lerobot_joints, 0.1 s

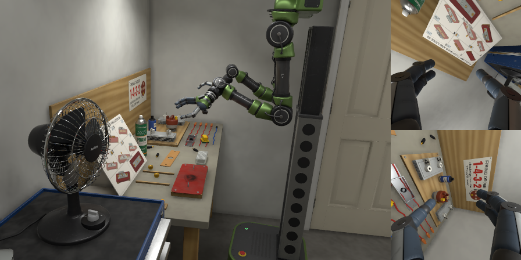R joints -17 -12 135 -7 -99 15, 510 -141 331, 91 0 -42, 42 0 91, 78, tips 0 -48 146, 12 47 147, -12 47 147. L joints -4 -14 128 -52 -88 -26, 509 338 332, 85 37 -37, -50 76 -40, 78, tips 0 48 145, 12 -47 147, -12 -47 147. Torso joints 808. Base. Camera 83 1766 700, 23 -93 -30, -97 -25 4
{"right_j1.pos": -17.5, "right_j2.pos": -11.7, "right_j3.pos": 134.7, "right_j4.pos": -7.3, "right_j5.pos": -98.8, "right_j6.pos": 14.7, "right_grip.pos": 61, "right_thumb_x.pos": 0.0, "right_thumb_y.pos": -48.0, "right_thumb_z.pos": 145.8, "right_index_x.pos": 11.5, "right_index_y.pos": 46.6, "right_index_z.pos": 147.0, "right_middle_x.pos": -11.5, "right_middle_y.pos": 46.6, "right_middle_z.pos": 147.0, "left_j1.pos": -3.6, "left_j2.pos": -13.9, "left_j3.pos": 128.2, "left_j4.pos": -52.2, "left_j5.pos": -88.1, "left_j6.pos": -26.1, "left_grip.pos": 62, "left_thumb_x.pos": 0.0, "left_thumb_y.pos": 47.9, "left_thumb_z.pos": 145.2, "left_index_x.pos": 11.5, "left_index_y.pos": -47.0, "left_index_z.pos": 146.9, "left_middle_x.pos": -11.5, "left_middle_y.pos": -47.0, "left_middle_z.pos": 146.9, "t1.pos": 808.1, "forward.pos": 0.0, "left.pos": 0.0, "turn_left.pos": 0.0}

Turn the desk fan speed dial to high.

{"right_j1.pos": -17.6, "right_j2.pos": -11.7, "right_j3.pos": 134.7, "right_j4.pos": -7.4, "right_j5.pos": -98.9, "right_j6.pos": 14.8, "right_grip.pos": 62, "right_thumb_x.pos": 0.0, "right_thumb_y.pos": -48.3, "right_thumb_z.pos": 145.8, "right_index_x.pos": 11.5, "right_index_y.pos": 46.8, "right_index_z.pos": 146.9, "right_middle_x.pos": -11.5, "right_middle_y.pos": 46.8, "right_middle_z.pos": 146.9, "left_j1.pos": -3.5, "left_j2.pos": -13.9, "left_j3.pos": 128.2, "left_j4.pos": -52.1, "left_j5.pos": -88.0, "left_j6.pos": -26.1, "left_grip.pos": 62, "left_thumb_x.pos": 0.0, "left_thumb_y.pos": 48.7, "left_thumb_z.pos": 145.9, "left_index_x.pos": 11.5, "left_index_y.pos": -47.4, "left_index_z.pos": 146.9, "left_middle_x.pos": -11.5, "left_middle_y.pos": -47.4, "left_middle_z.pos": 146.9, "t1.pos": 808.1, "forward.pos": 30.9, "left.pos": 51.9, "turn_left.pos": 1.5}
